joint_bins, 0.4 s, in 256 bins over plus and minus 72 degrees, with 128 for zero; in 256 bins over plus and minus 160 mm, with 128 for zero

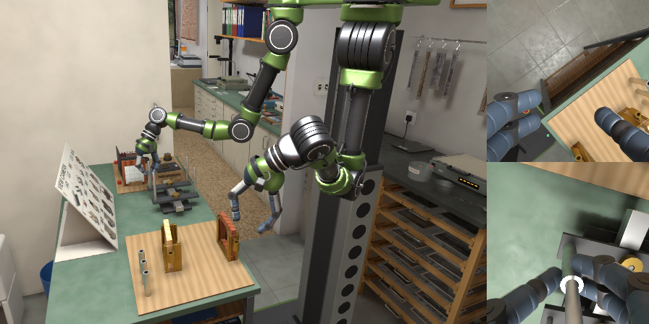R joints 29 14 85 31 -75 129, 557 -428 1004, -2 1 -100, -94 -35 1, 7, tips 0 -12 145, 12 11 146, -12 13 146. L joints 33 -5 137 46 -99 125, 431 329 1185, 26 0 -97, 74 -64 20, 46, tips 0 32 145, 12 -31 147, -12 -31 147. Torso joints 821. Base. Camera 723 940 1605, -37 -85 -38, -92 39 4

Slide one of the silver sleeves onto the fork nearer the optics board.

128 128 128 128 128 128 33 128 118 130 128 138 130 128 138 130 128 128 128 128 128 128 94 128 128 128 128 128 128 128 128 128 128 128 128 128
